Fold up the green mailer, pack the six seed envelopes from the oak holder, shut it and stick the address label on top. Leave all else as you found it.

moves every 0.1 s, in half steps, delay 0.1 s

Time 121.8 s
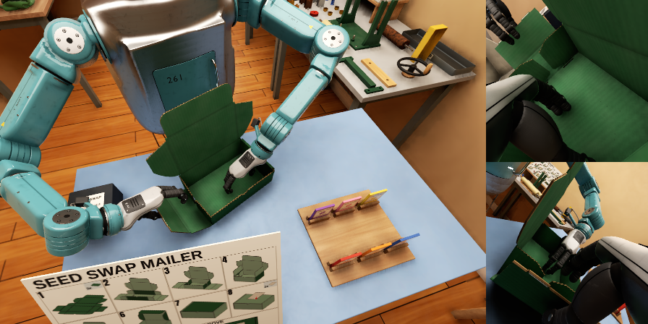C555 R442639313528594518579467551054t516513624i521582626m504582625e356604333 L492663349497600503580501560075t516499624i521411626m504407624e556589413

R466462469493502510500 Lt499496501
Lt499497500
R501500497
hold
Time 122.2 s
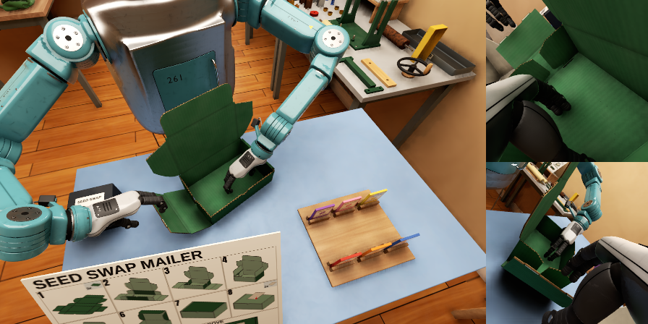C555 R436632308522597514582474551055t515512624i521582626m504582625e355599332 L492663349497600503580501560075t516499624i521411626m504407624e556589412

hold
Li500499500
R485494491499500503500t500505500i500495500m500495500 Lt499498501
R458478479498500505500 L504526505
R445484474500500500500t500505500i500495500m500495500 L504528505
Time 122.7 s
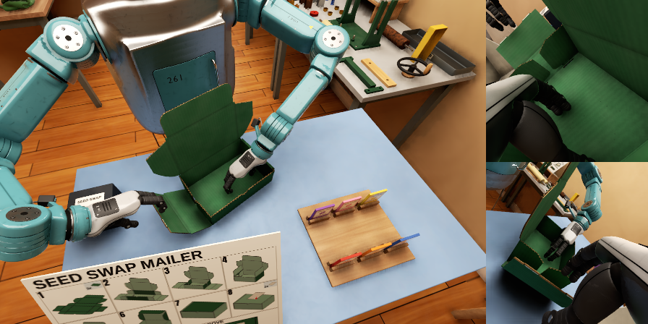C555 R434631307521597513582475551051t515514624i521580626m504580625e353597332 L492663349497600503580501560075t516499624i521410626m504407624e556589412

R456514480504500494500t500504500i500496500m500495500 L505528506
R475552487508500488500m500499500 Lt499495500i500501500
R490580492512500484500t501512498i500492498m500496499 Lt499493500m500502501
R509584505512500482500t500501500i500498500m500499500 Lt499492500i500502500
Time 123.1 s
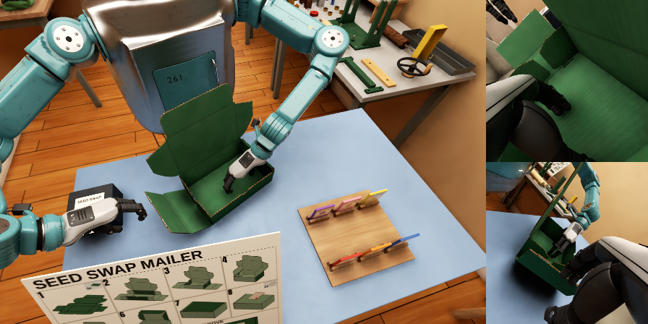C555 R425636304527595516581468550042t515518624i521575626m504576625e351600335 L492663349497600503580501560075t516499624i521410626m504408624e556589412

R531566521509500485500t500507499i500495499m500496500 Lt499493501i500501500
R548532533509498487500t499496501i500503501m500500501e515526504 Lt499495501
R557498540511492484500 Li500500499m500501501
R557478538511488484500 Lt499496500i500499500
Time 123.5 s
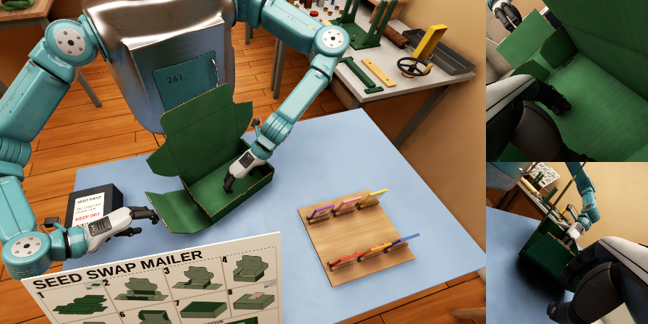C555 R433646309538589524575455548035t515523624i521572625m504573625e355607336 L492663349497600503580501560075t516499624i521410626m504408624e556589412

R549474531511488484500t500498500m500501500
R543476527511488486500 Lt499497500
R542482525513488485500m499501500
R543486527511488486500
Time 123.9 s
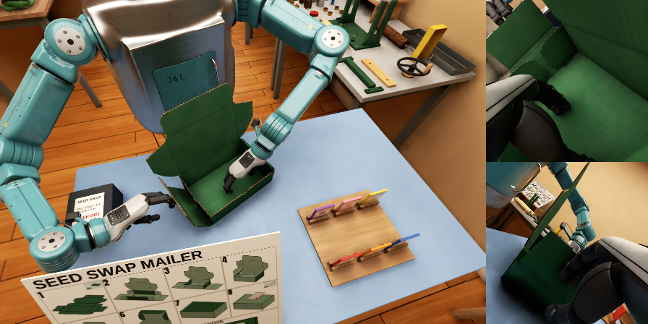C555 R443641317545582535565443550039t515520624i521574626m504574625e361612335 L492663349497600503580501560076t516499624i521410626m505408624e556589412

R544490530507492490500m500502500 Lt499498500
R545494532505496496500
R545498532e514508498
R540510530501498502500 Li500499500
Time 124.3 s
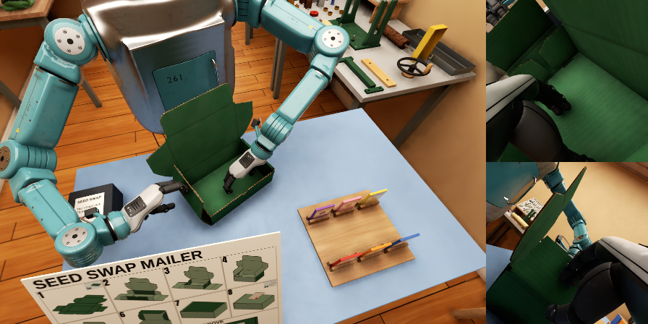C555 R452638324548578541559437550039t515520624i521574626m504575625e365615335 L492663349497600503580501560076t516499624i521410626m505408624e556589412

R530526524502496504500
R524536520504494505500
R522542519505494506500m500499500
R519536518500494515500
